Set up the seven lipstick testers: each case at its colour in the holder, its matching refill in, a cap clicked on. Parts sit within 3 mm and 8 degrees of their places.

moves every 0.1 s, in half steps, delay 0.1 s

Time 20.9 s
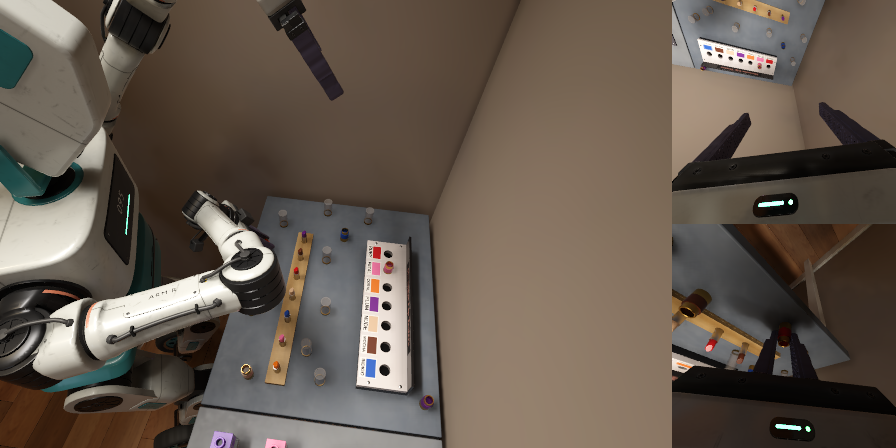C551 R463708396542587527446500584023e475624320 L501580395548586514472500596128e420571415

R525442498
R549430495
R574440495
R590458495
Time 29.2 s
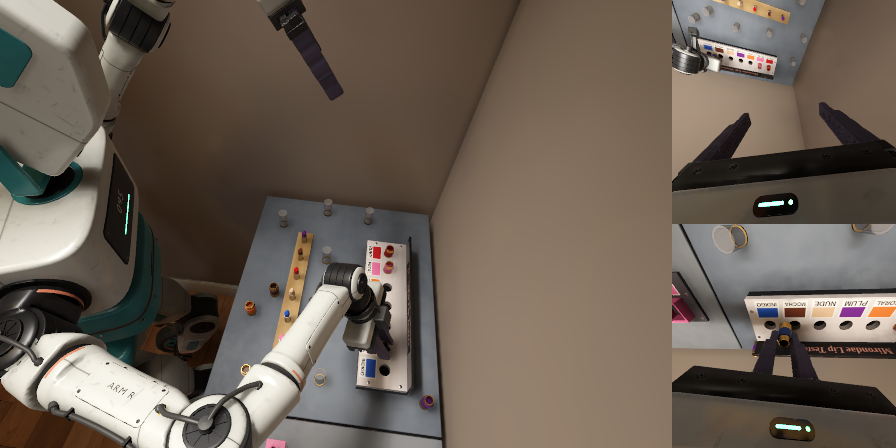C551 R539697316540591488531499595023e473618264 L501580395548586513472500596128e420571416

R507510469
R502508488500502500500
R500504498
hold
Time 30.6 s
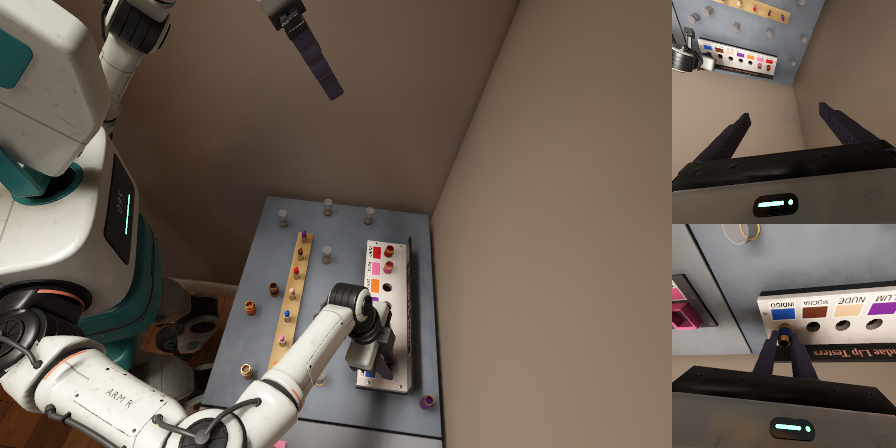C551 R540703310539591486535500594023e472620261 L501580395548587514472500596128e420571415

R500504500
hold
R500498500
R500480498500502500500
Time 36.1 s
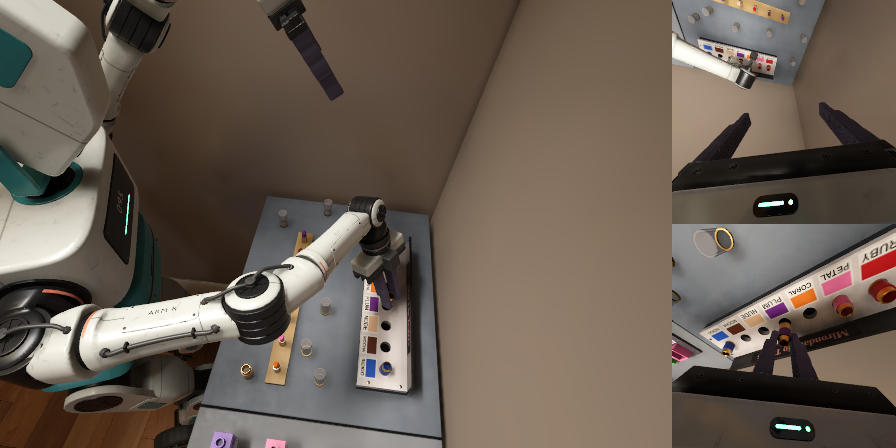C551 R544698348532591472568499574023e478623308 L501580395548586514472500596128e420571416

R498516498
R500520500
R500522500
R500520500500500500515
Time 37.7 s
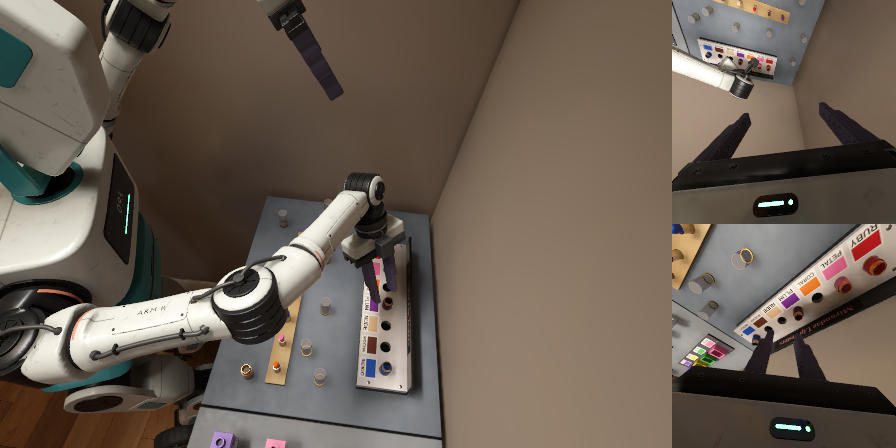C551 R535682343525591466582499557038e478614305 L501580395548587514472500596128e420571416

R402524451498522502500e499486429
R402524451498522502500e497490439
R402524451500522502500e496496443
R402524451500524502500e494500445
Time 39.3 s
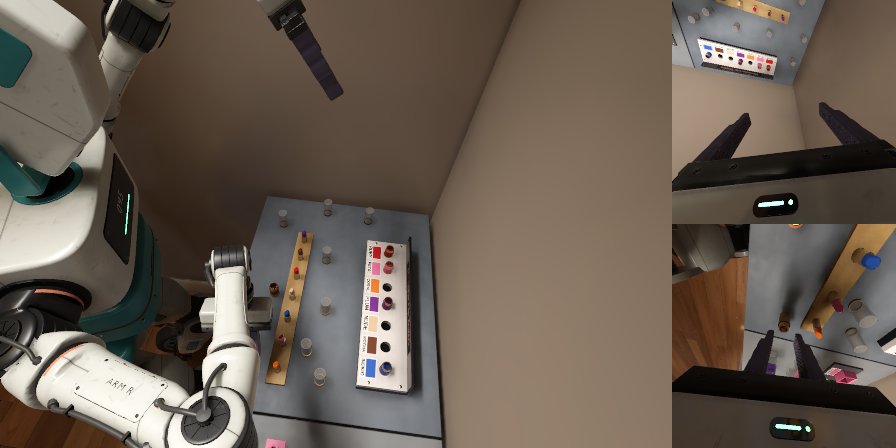C551 R462700308502591458600500504038e473616266 L501580395548587514472500596128e420571416

R500502500
hold
R500504500
R500520498
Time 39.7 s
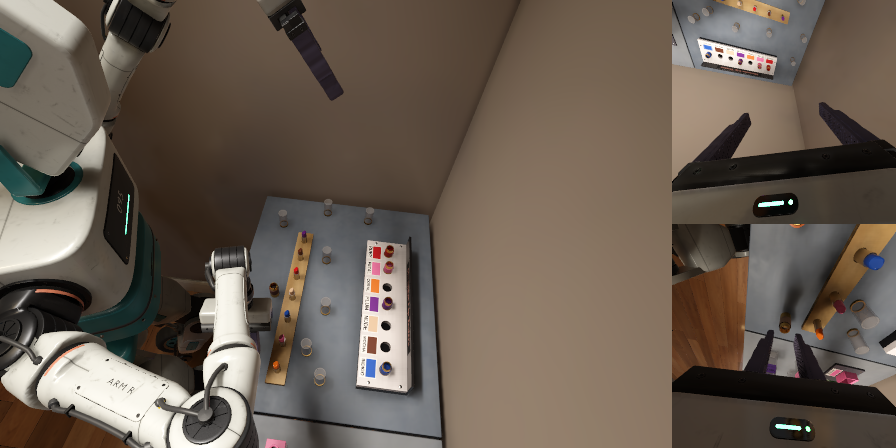C551 R462700308502591458600500504038e473616266 L501580395548586514472500596128e420571416

R498538498
R500540500
R500532500
R500518500
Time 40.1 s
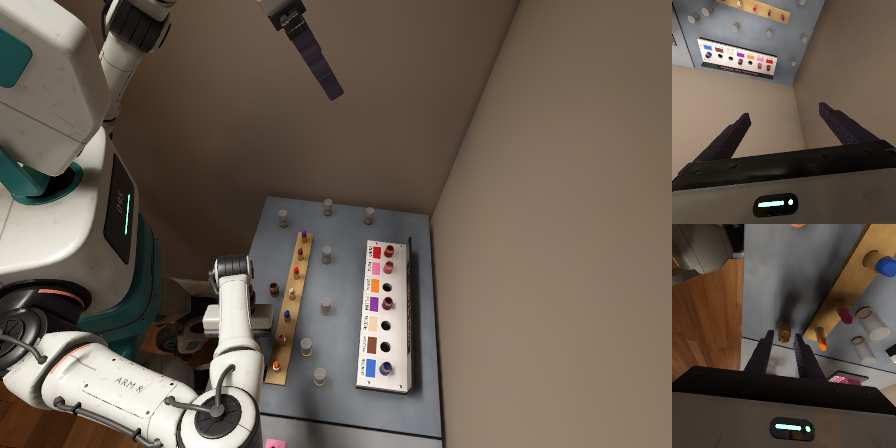C551 R462708307502591458600500504038e474620267 L501580395548586514472500596128e420571416

hold
hold
R500500500500500500462
hold
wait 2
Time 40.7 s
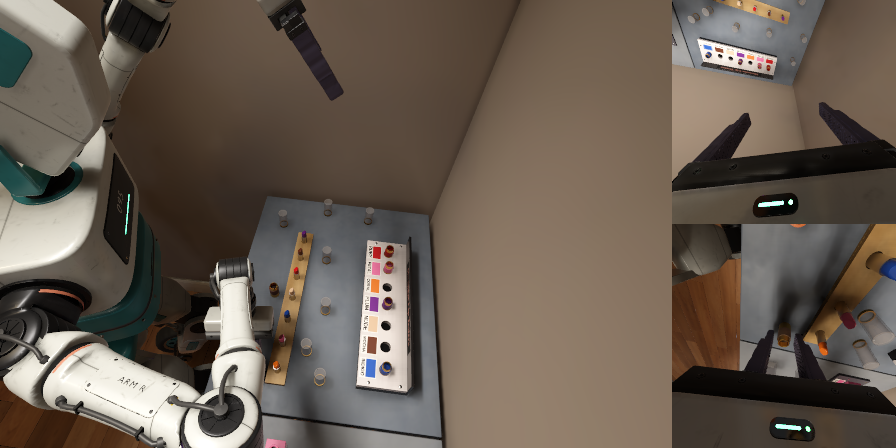C551 R462709307502591458600500504029e475621267 L501580395548586514472500596128e420571416

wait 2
R500498500
R500482500500498500500
R504462501500494500500
R517438507500488500500
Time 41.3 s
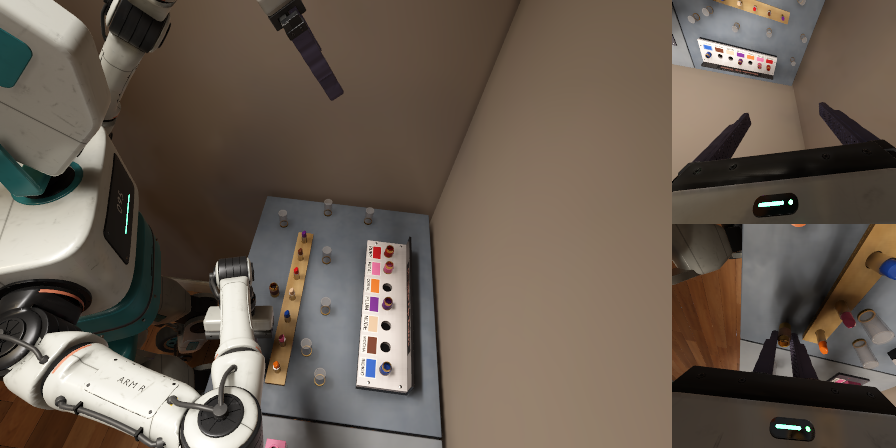C551 R462708307502591458600500505023e475620267 L501580395548587514472500596128e420571416

R533422511500482500500
R558432519500480500500e491458503
R581454526498480500500
R596480533498478500500
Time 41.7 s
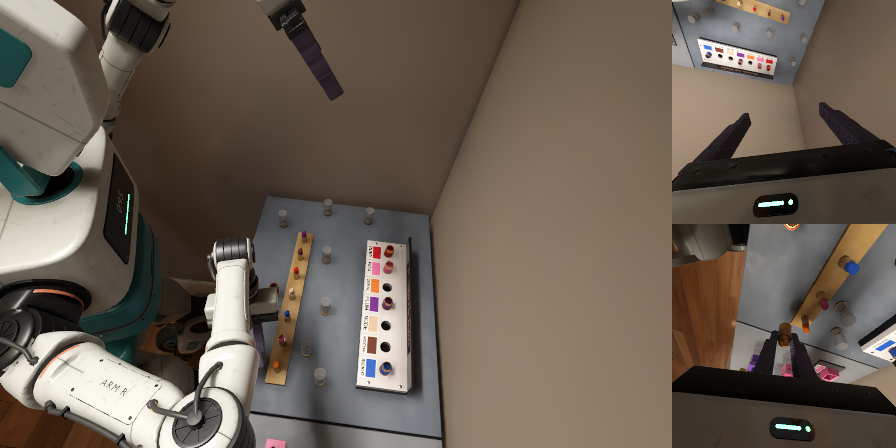C551 R469693310507591459599500517023e473612266 L500580395548586514472500596128e420571416

R602500536500478500500
R602508534500478498500
R602510534500478498500
R604510536500478498500e511502536
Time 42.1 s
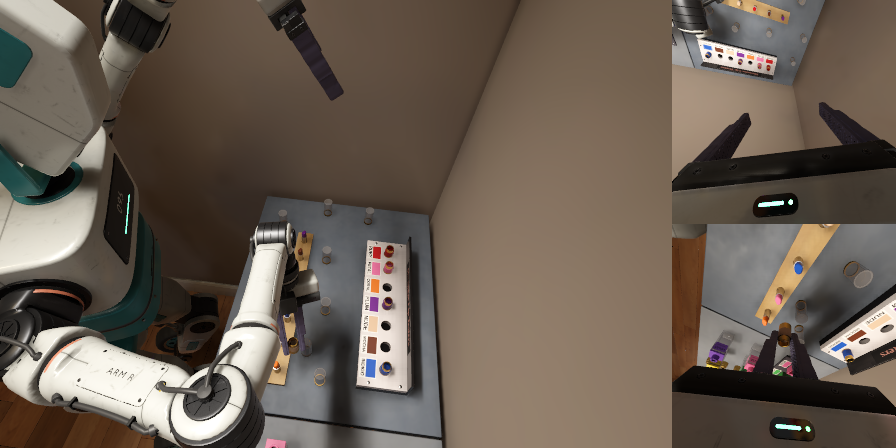C551 R491691317513591460595501532023e475612272 L501580395548586514472500596128e420571416

R604510536502478498500
R604510536503478496500
R602512536501478496500
R602512536500478498500
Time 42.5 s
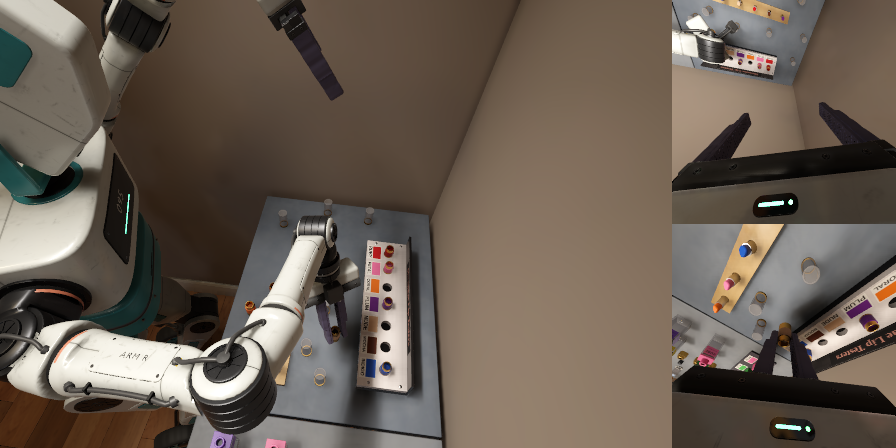C551 R513693325519591463588501547023e477614281 L501580395548586514472500596128e420571416

R602512536500478498500
R594512532500480498500
R581512528501482496500
R556516521501488496500
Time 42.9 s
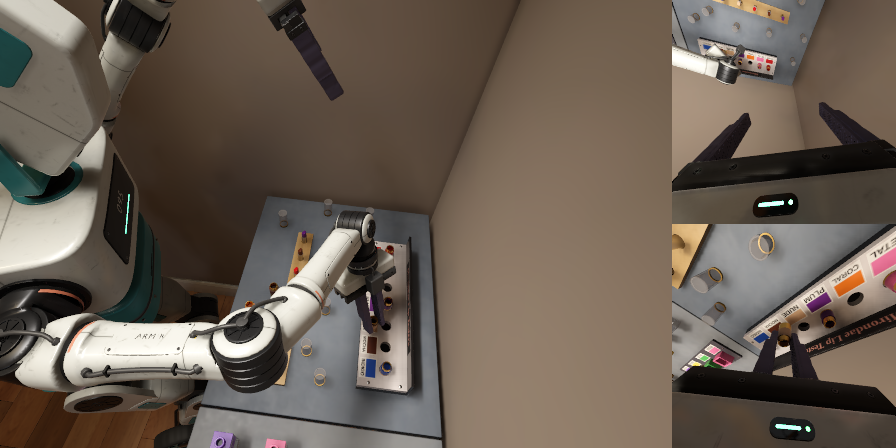C551 R535695332524591466580502560023e479619293 L501580395548586514472500596128e420571416

R529518510
R512510504500498498500
R504504503
hold
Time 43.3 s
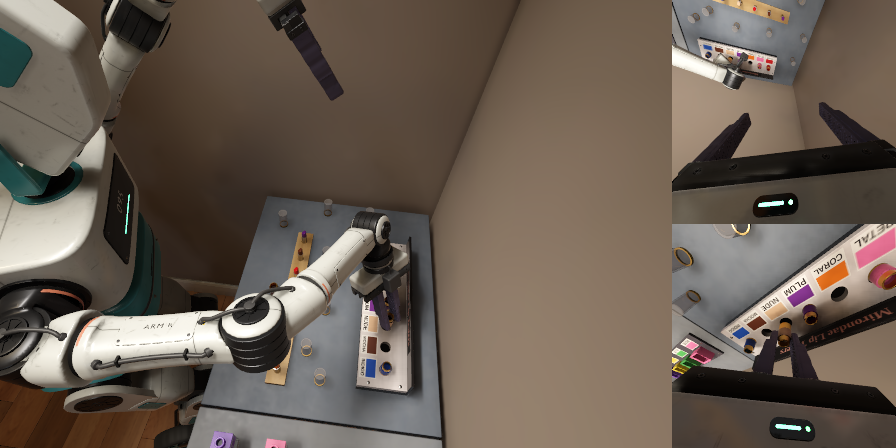C551 R543698335527590467577500564023e480622299 L501580395548586514472500596128e420571416

hold
R500506500
R498512500
R498518500
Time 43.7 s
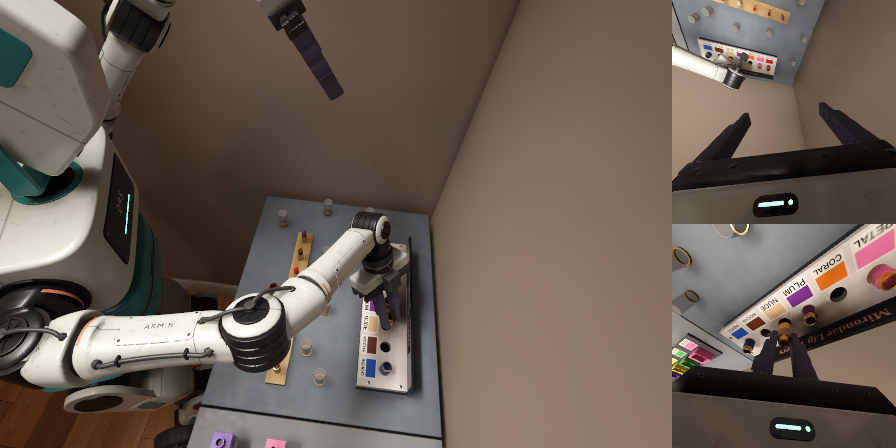C551 R543699335527590467577500564023e480622299 L501580395548586514472500596128e420571416

R500520500
R500522500
R500522500500500500515
hold
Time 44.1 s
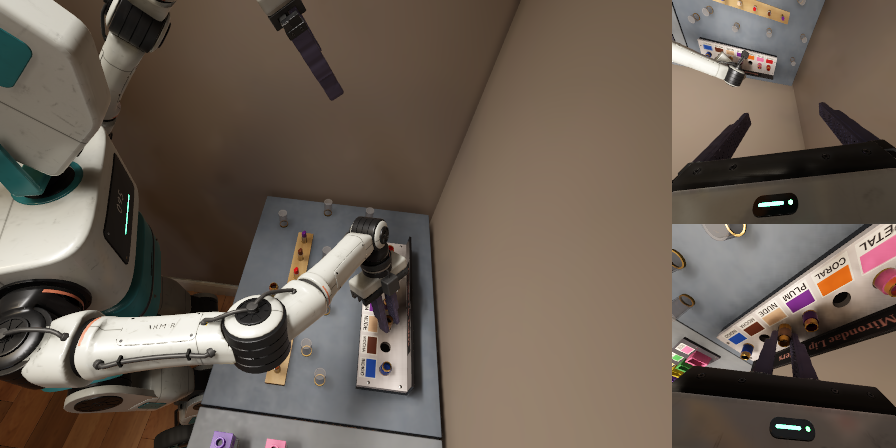C551 R543702335527590467577500564023e480624299 L501580395548586514472500596128e420571416

hold
R500502500
hold
hold
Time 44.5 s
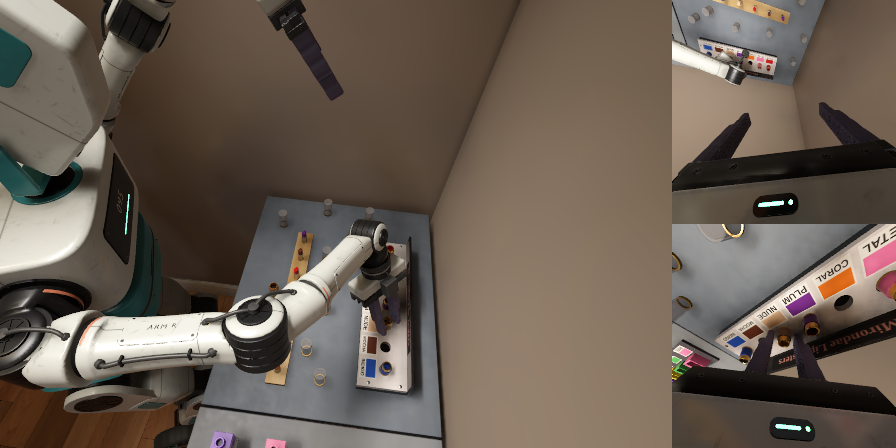C551 R543704335527590467577500564038e480625299 L501580395548586514472500596128e420571416

R500496498
R500476500502498500500
R498450502502494500500
R491422503500490500500
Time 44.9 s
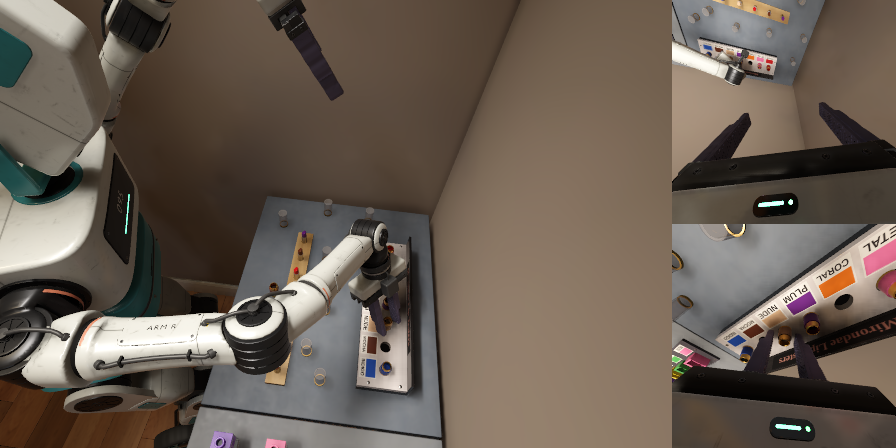C551 R543703335527591468576500564038e480624298 L501580395548587514472500596128e420571416

R477410503498488500500
R446442506500488500500
R413484511500490502500
R397510513500490502500e493480465
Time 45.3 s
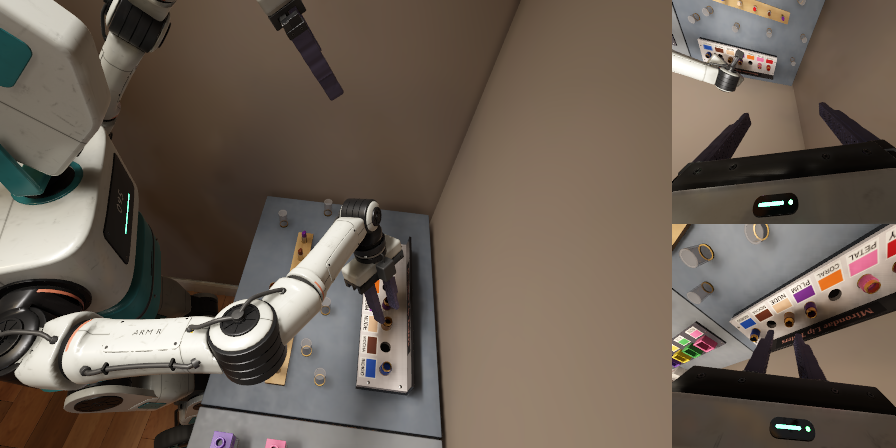C551 R537687336531590471571499571038e479614292 L501580395548587514472500596128e420571416

R395516514500488502500
R393518514500488502500
R393518514500488502500
R393520514500490502500
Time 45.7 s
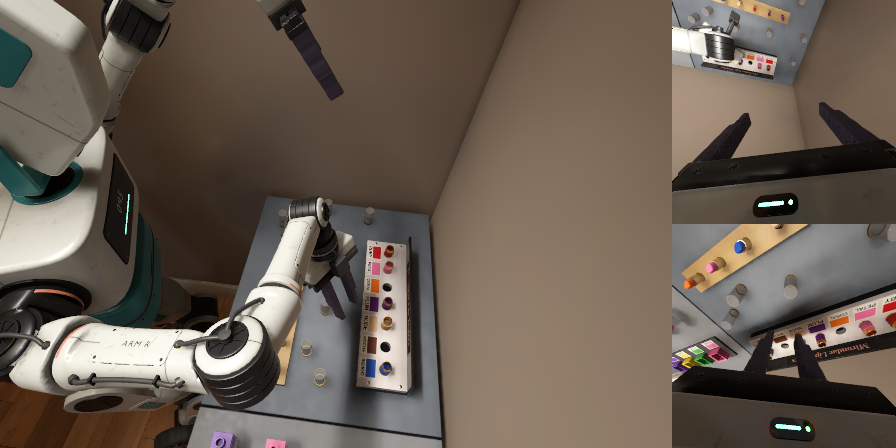C551 R514689339533591473564499577038e477611285 L501580395548587514472500596128e420571416

R395520514500490502500
R393520514500488502500
R393518514500488502500e501496533
R392518516500488502500
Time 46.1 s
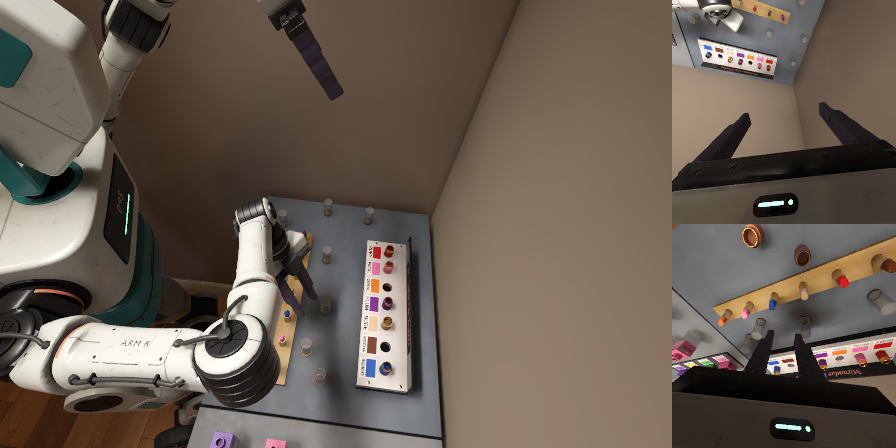C551 R491693342536590477557499582038e477611286 L501580395548587514472500596128e420571416

R394518516500488502500
R403520514500490502500
R418520510500492502500
R444520508500494502500
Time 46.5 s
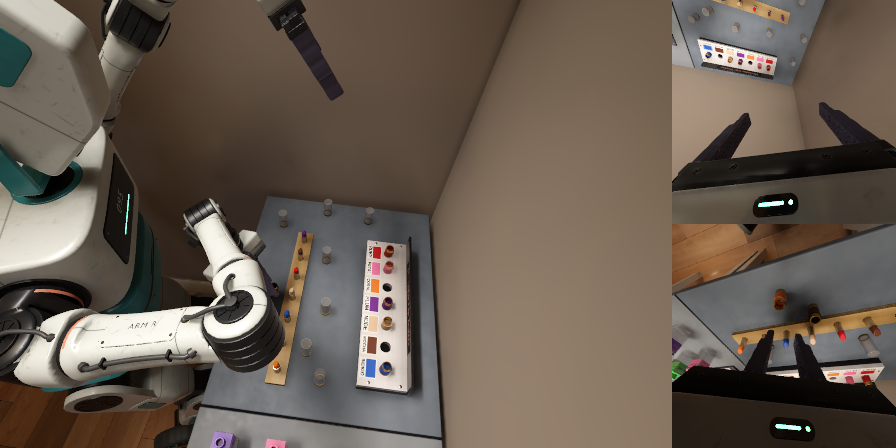C551 R468697345538590480549499587038e478611297 L501580395548587514472500596128e420571416

R471518504
R488512502
hold
hold
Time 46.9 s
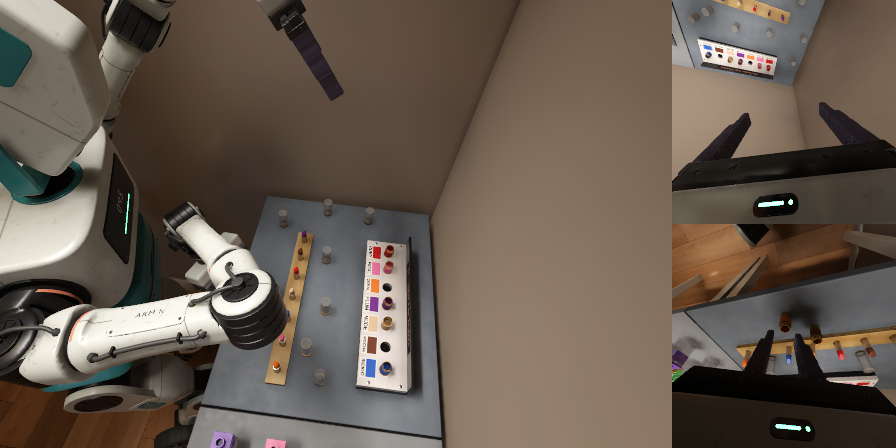C551 R460700346538591481547500589038e478614304 L501580395548587514472500596128e420571416

hold
R502520498
R502540498
R502542498
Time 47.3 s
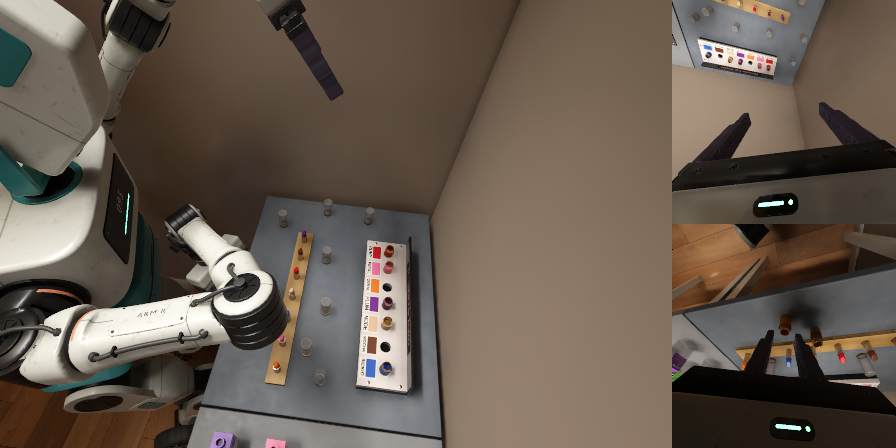C551 R460703346537591480547500588038e478615304 L501580395548586514472500596128e420571416

R500532500
R500518500
hold
hold
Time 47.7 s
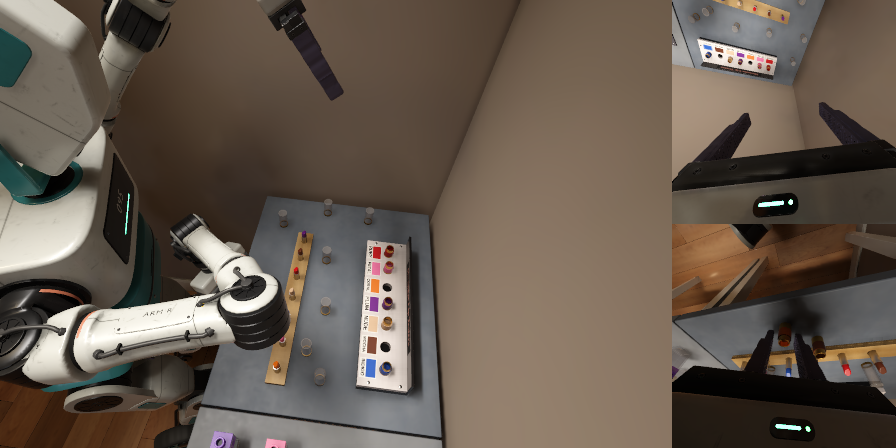C551 R460709346537591481547500588038e479619305 L501580395548586514472500596128e420571416

R500500500500500500462
hold
hold
hold
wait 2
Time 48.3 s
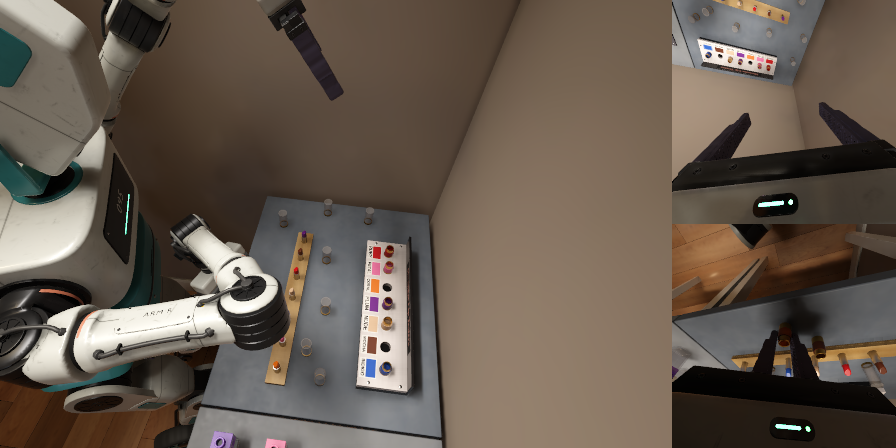C551 R460709346537591481547500588023e479619305 L501580395548586514472500596128e420571416

R500496500
R502482500
R506462501500498500500
R525442506
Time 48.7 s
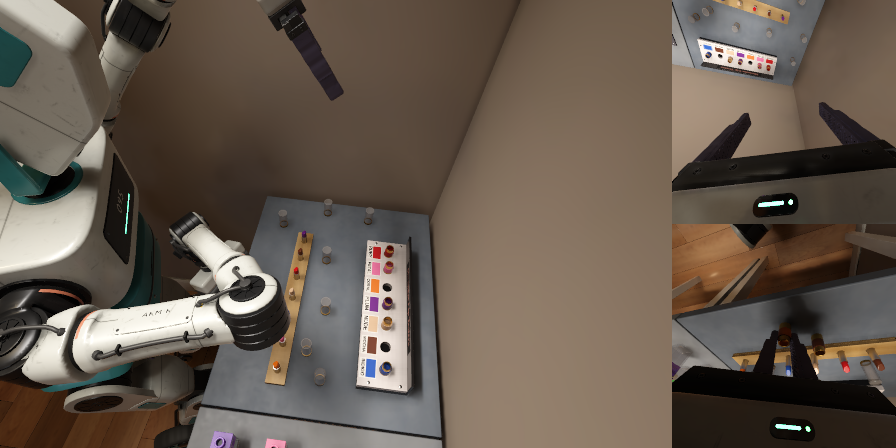C551 R460706346537591481546500589023e479618305 L501580395548586514472500596128e420571416

R549430509500496500500
R575440513498496500500
R591458516498496500500
R601478517500496500500
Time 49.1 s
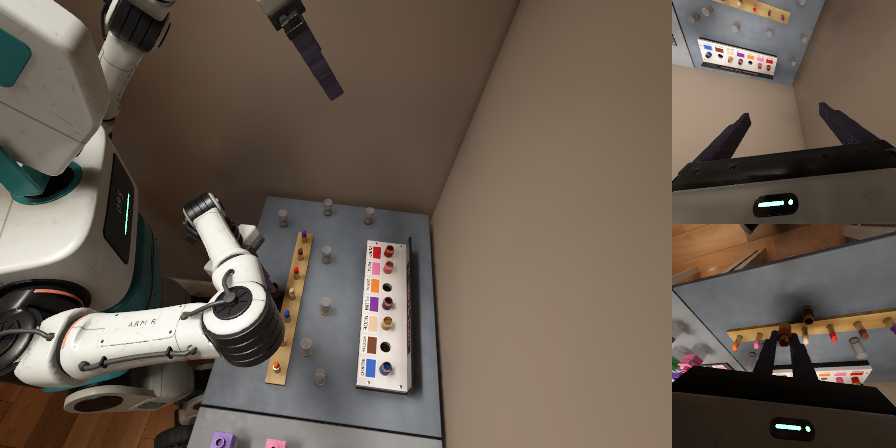C551 R473693348537591481544501590023e478610297 L501580395548586514472500596128e420571416

R604492520502496498500e499496480
R604500520500496498500
R606504520500494498500
R606508520500494498500
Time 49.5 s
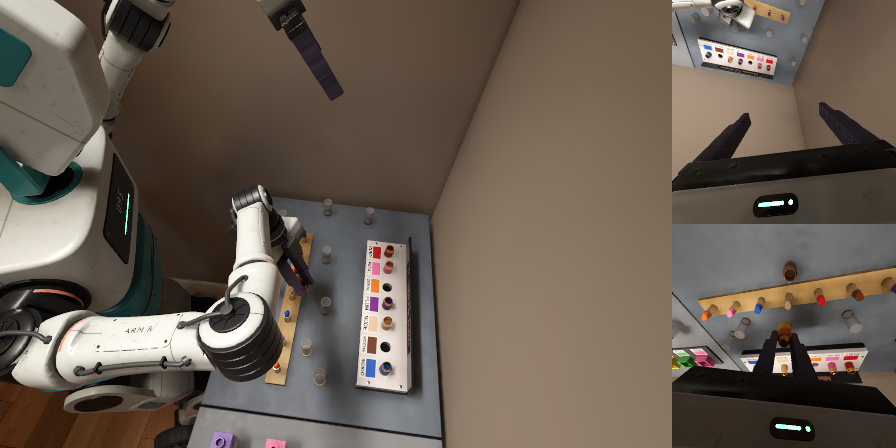C551 R496691353538591482542501591023e478610293 L501580395548586514472500596128e420570416

R605510518500494498500
R604510520
R604510522500496498500
R604510522500494498500
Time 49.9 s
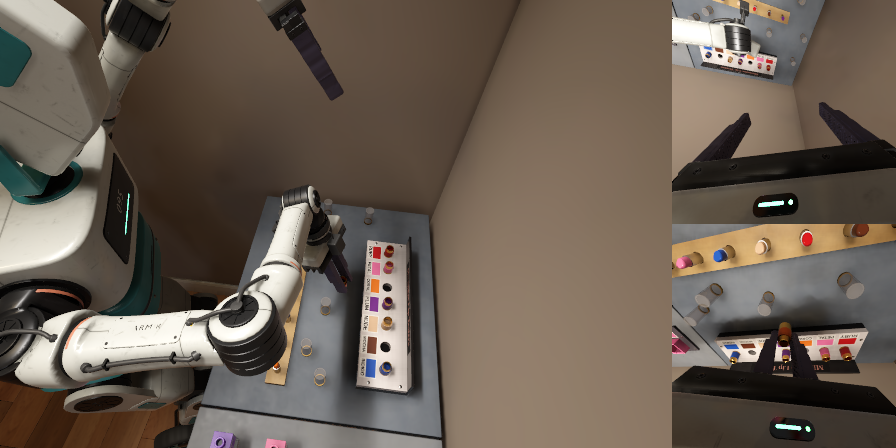C551 R519693356538591483539501592023e479614295 L501580395548586514472500596128e420571416

R602512521502494498500
R594512518503496496500
R582512516501496496500
R554516514
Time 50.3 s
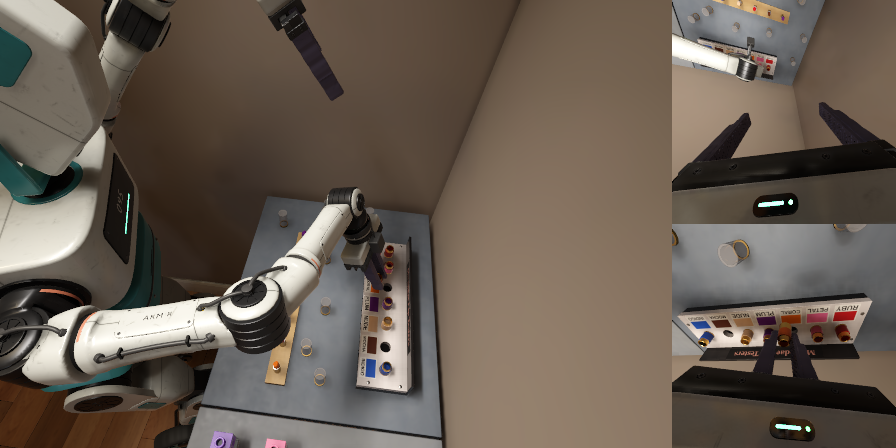C551 R540696360539591485536500593023e479620304 L501580395548586514472500596128e420571416

R529516510500498498500
R512510504
hold
hold
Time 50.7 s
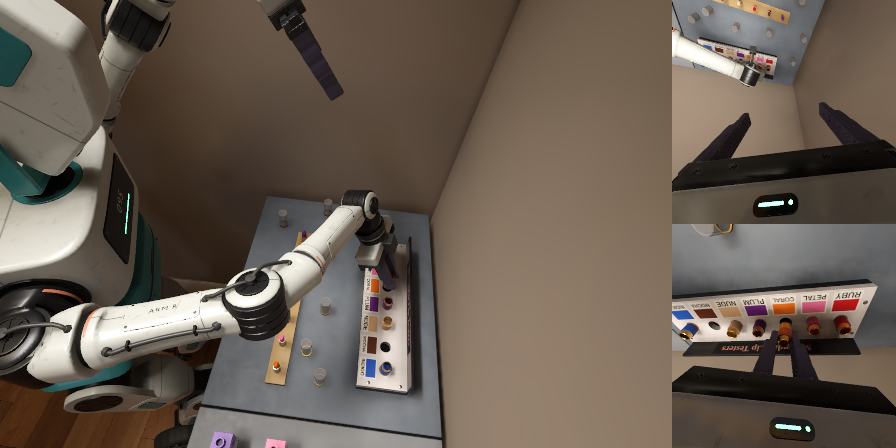C551 R546698361540591485535500594023e478624310 L501580395548586514472500596128e420571416

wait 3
R500502502
hold
R500500502
hold
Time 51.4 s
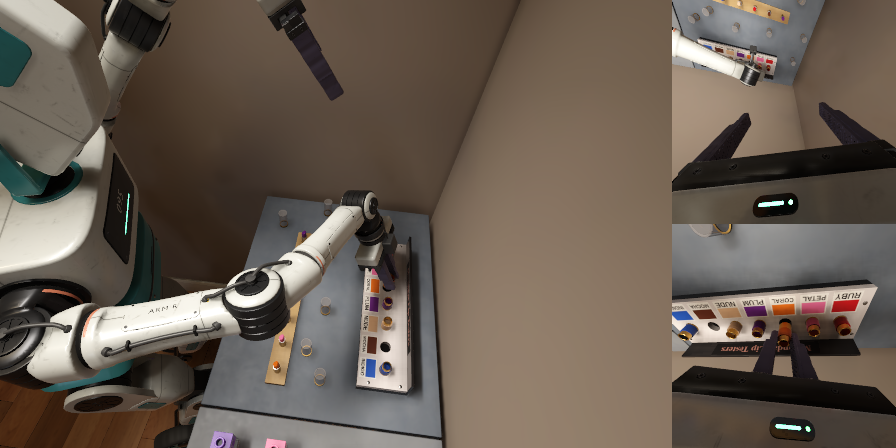C551 R546698362540591485535500594023e478624310 L501580395548586514472500596128e420571416

hold
R500506500
R500512500
R500518498
R500520498
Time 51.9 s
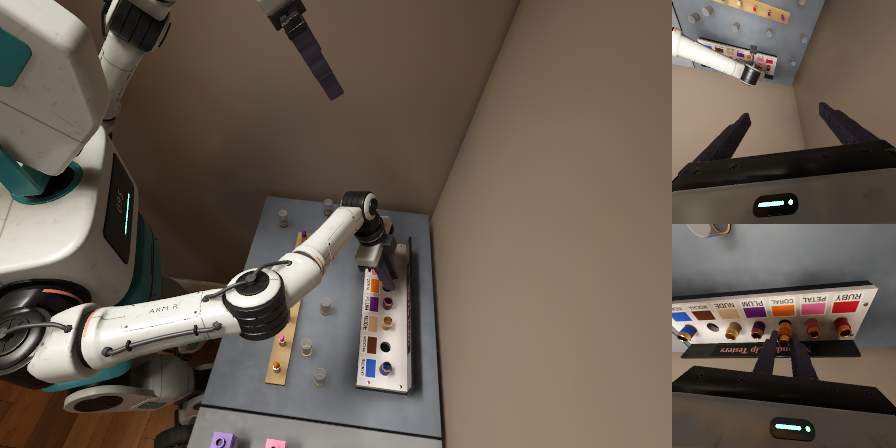C551 R546700362540591485535500594023e478625310 L501580395548586514472500596128e420571416

R500522500
R500520502500500500515
R500512500
R500504500
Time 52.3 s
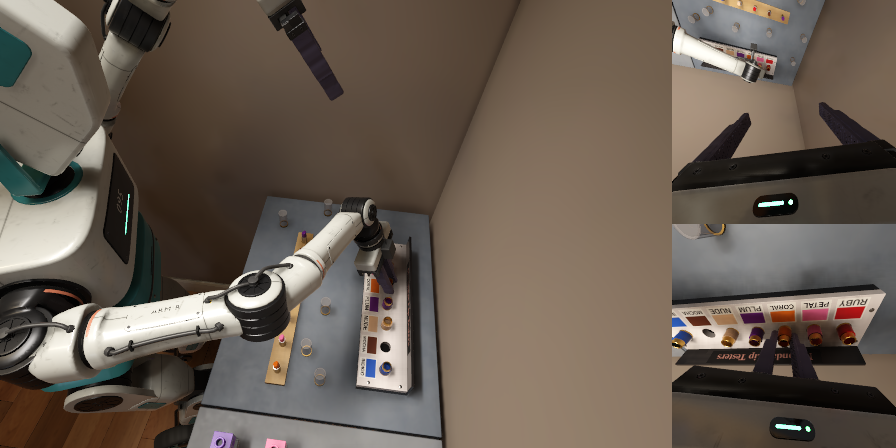C551 R546704362540591485535500594023e478627311 L501580395548586514472500596128e420571416

hold
R500496500
R500474500
R498448500
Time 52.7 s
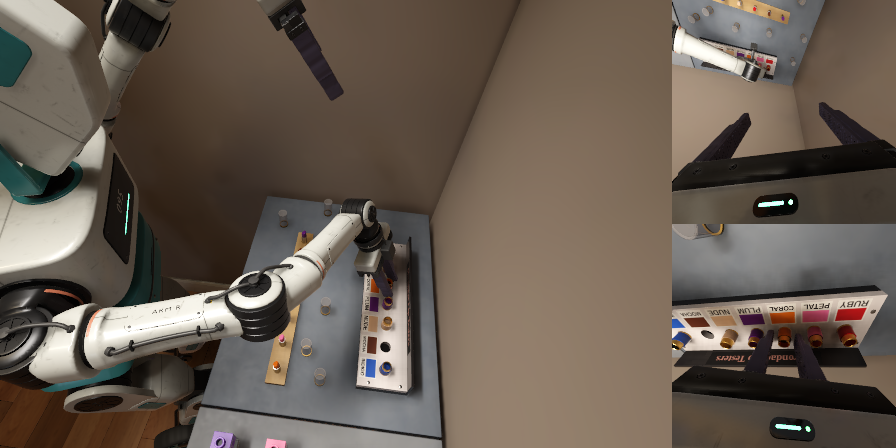C551 R546704362540591485535500594038e478627311 L501580395548586514472500596128e420571416

R490422500
R476412498
R442444497
R409488498
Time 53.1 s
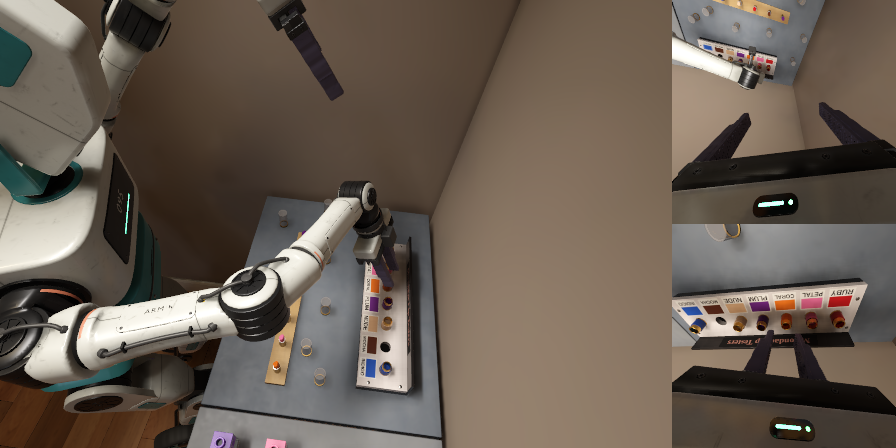C551 R544689362540590485535500594038e478618308 L501580395548587514472500596128e420571416

R395514496
R391520496e499482469
R391522496
R391522496
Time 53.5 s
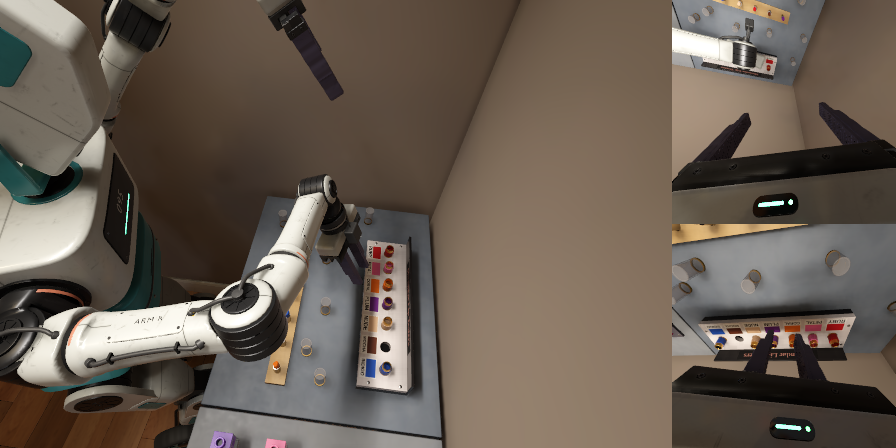C551 R522689361541590486534499594038e478613299 L501580395548587513472500596128e420571416

R389522495
R389522495
R389522497
R391524498
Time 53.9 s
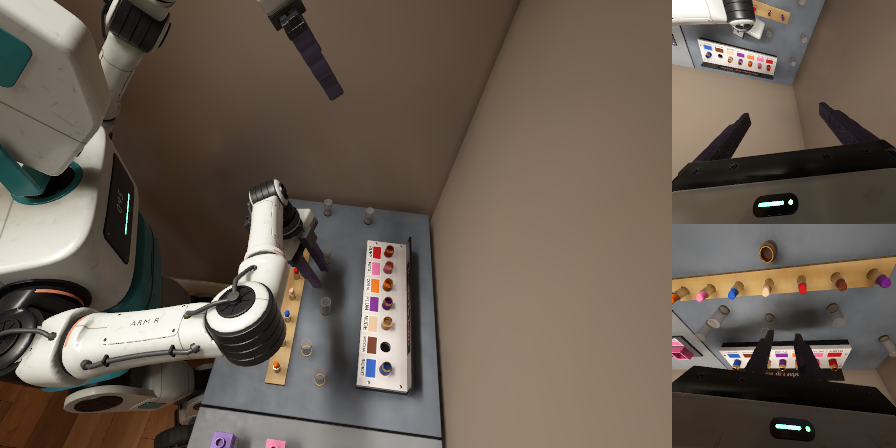C551 R502693360541590486534499594038e478612298 L501580395548587514472500596128e420571416

R399524499
R413522499
R442520497
R470520498
